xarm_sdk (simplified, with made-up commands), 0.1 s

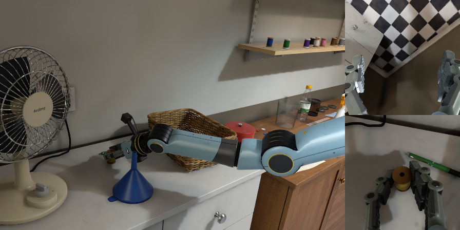R 787 -467 927, 76 -38 -53, -45 -90 1, 23. L 620 241 968, 0 0 -100, 0 100 0, 104. Camera 520 370 1407, 8 -93 -35, -99 -12 8
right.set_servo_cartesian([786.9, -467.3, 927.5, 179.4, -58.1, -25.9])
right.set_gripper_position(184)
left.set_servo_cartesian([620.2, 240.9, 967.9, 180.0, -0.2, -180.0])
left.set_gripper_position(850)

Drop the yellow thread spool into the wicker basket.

right.set_servo_cartesian([786.5, -467.5, 928.7, 179.4, -58.1, -25.9])
right.set_gripper_position(117)
left.set_servo_cartesian([620.3, 240.8, 967.8, 180.0, -0.2, -180.0])
